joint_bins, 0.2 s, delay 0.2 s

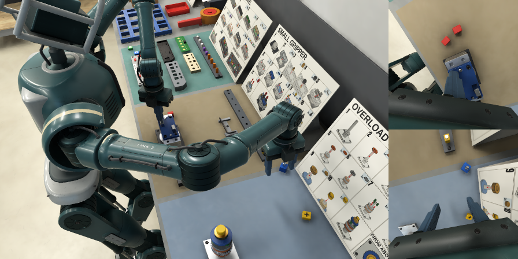R joints 97 40 -106 71 -81 81 -60, 567 -282 108, 0 -1 -100, 100 0 0, 63. L joints 130 14 -135 136 -80 41 155, 271 87 93, 1 -1 -100, 80 -60 1, 0. Torso joints 412. Base. Camera 200 -889 938, 14 71 -69, 96 -26 -7

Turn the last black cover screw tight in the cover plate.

128 128 128 128 128 128 128 145 125 131 132 128 125 134 40 0 127 128 128 128
